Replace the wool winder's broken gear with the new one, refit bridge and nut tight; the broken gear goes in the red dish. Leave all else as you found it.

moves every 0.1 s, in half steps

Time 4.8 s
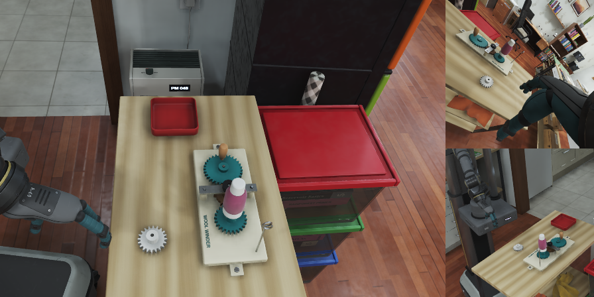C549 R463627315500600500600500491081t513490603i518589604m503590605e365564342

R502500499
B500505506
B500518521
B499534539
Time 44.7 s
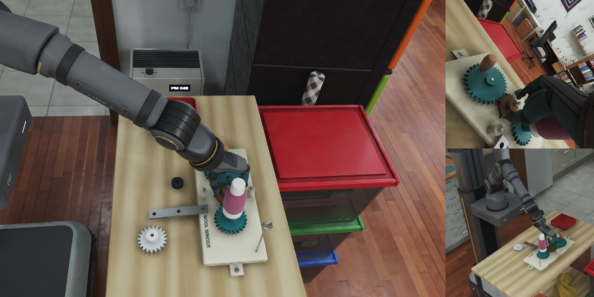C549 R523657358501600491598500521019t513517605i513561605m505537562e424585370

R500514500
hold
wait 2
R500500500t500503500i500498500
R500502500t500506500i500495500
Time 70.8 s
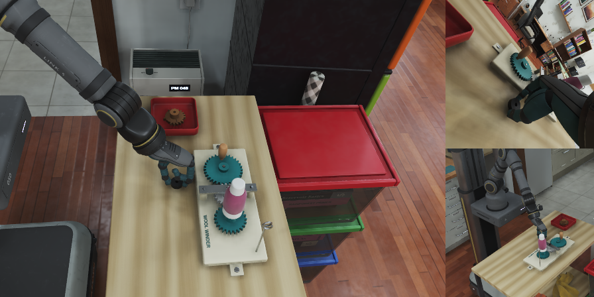C549 R497664366499599487600500491012t513522605i513555605m505536562e409573389

Rt501512497i501489497
R502498499m500500497
R502492499m500500497
R502480499500498500500
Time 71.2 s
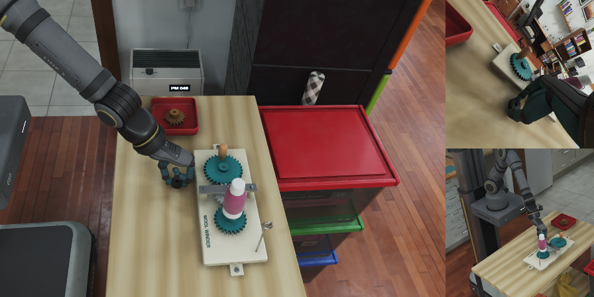C549 R497664366499599487600500491011t513522604i513554605m505537559e409573389

R505458497500494500500m500500497
R514436495500484500500
R534424489500464500500
R553422482500444500500m500500498e516502450
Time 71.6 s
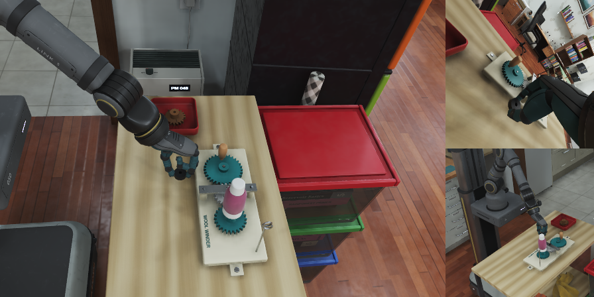C549 R499656365500599487600500497011t513522604i513554605m505537556e407571386

R571440475502426499500e547522441
R579464474500416497500
R584488473500412497500m500501498
R581502473500414497500
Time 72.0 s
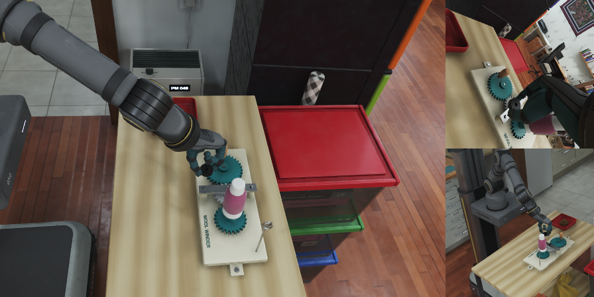C549 R512646361506599488591500542011t513523604i513554605m506537554e418577375

R561516479502432496500
R540522484503456498500
R520518493503478498500
hold
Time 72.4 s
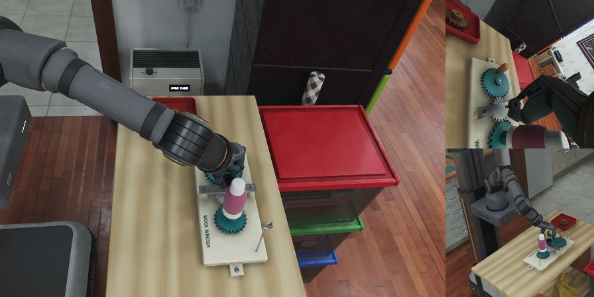C549 R523649358511599492567498575011t513523604i513554605m506538553e429592366

hold
R500500500499500498500
hold
hold
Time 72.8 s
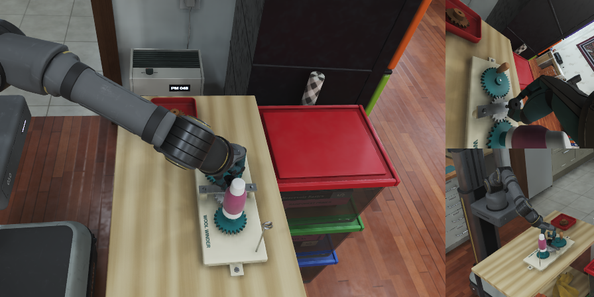C549 R523649358512599493566498575011t513523604i513554605m506538553e429592366

R502502499
R502506499503500500500
R502510499
R500512500
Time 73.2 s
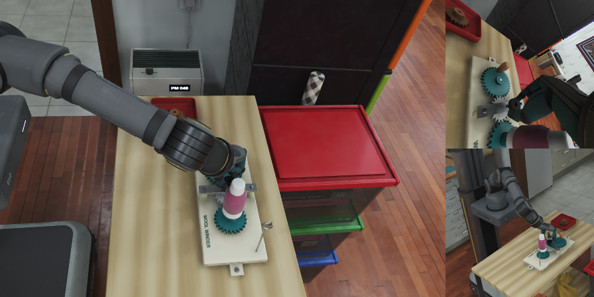C549 R523650358512599494566497575011t513523604i513554605m506538553e430593365

R500514500500506500500
R500514500499516498500
R500508500500536500500
R500502500500558500500
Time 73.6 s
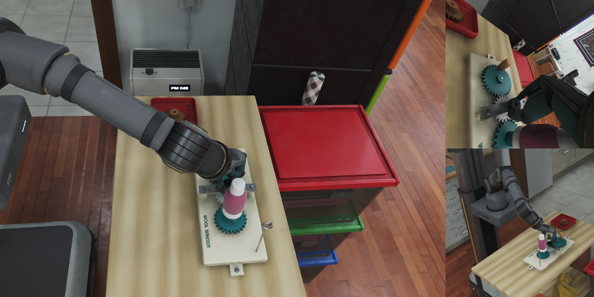C549 R523652358511599492573497568011t512523604i513554605m506538553e429590367

R500502500500574500500
R500502500500580500500
R502502499498582501500
R502502499498580501500
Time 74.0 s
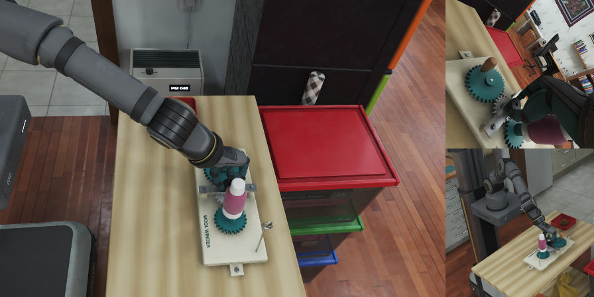C549 R523652358506599488596497526011t512523604i513555605m506538553e425584377

R502502499500576500500e503512588
R502502499499566498500
R502500499499544498500
hold
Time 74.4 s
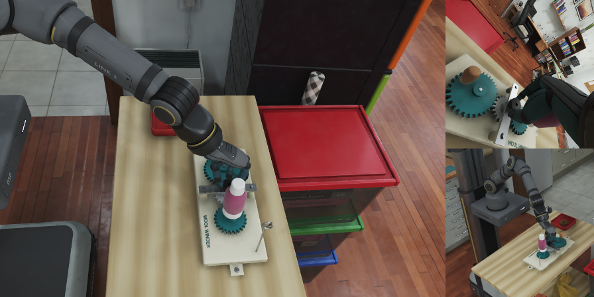C549 R523652358501599487599497485011t512523604i513554605m506538553e425586391

hold
hold
R500500500498490501500t501508499i502492498
R500500503499478498500t500503499i500497499
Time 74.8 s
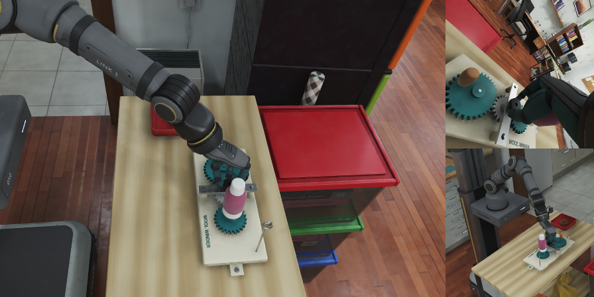C549 R523652358501599486599497484011t512523604i513555605m506538553e425586392

R499500506498452494500t500499500i500501500
R499500508496432491500t500499500i500501500
R507494510495424489500t500498500i500501500
R515492511496432491500t500498500i500502500
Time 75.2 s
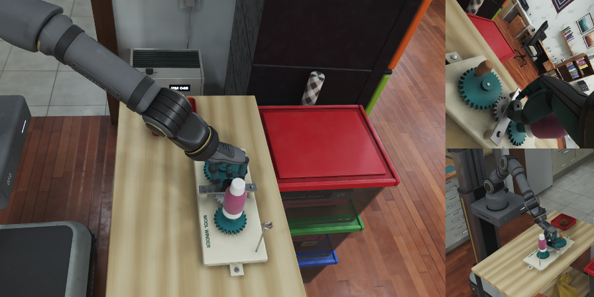C549 R523653359509599486599493514014t512521604i513556606m506538553e423582379

R520494518500456493500t500495500i500506500m500500501
R520496525t500494499i500509500m500499505
R525498526500494497500m500498506
R531500520m500499506
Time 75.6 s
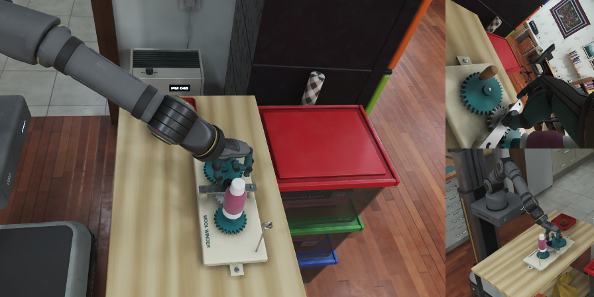C549 R526652362516598488592490538030t513508605i512563606m506537555e424584375

R534500503t500505500m500500505
R532502487t498508500
R525500473t495509500
R514500461t491508500m500500501
